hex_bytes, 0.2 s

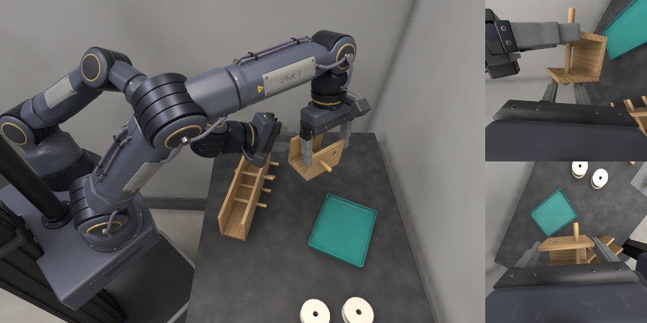R 168 504 464, 9 97 -20, -85 -3 -53, 99. L 103 516 517, 86 40 33, -34 92 -21, 32. Camera 794, -3 75 66, 100 4 0

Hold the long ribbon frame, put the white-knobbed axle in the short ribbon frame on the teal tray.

8008008008008008002FA800800800800800800B0F
